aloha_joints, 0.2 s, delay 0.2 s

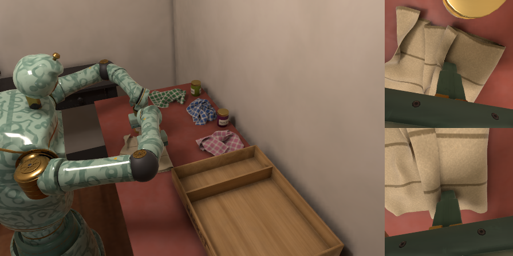R joints 113 25 -98 103 -116 102 -44, 498 -73 36, 1 -1 -100, 100 0 1, 0. L joints 109 27 -92 105 126 -107 21, 497 84 38, 1 -1 -100, 100 0 1, 0. Torso joints 198. Base. Camera 308 -1020 906, 28 75 -60, 93 -36 -1
[1.896, 0.480, -1.609, 1.830, 2.203, -1.864, 0.366, 0.00, 1.973, 0.428, -1.710, 1.801, -2.029, 1.776, -0.765, 0.00, 0.198, 0.000, 0.000, 0.000]

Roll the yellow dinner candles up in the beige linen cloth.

[1.936, 0.513, -1.618, 1.930, 2.239, -1.861, 0.429, 0.03, 1.996, 0.455, -1.692, 1.893, -2.020, 1.799, -0.712, 0.03, 0.197, 0.000, 0.000, 0.000]
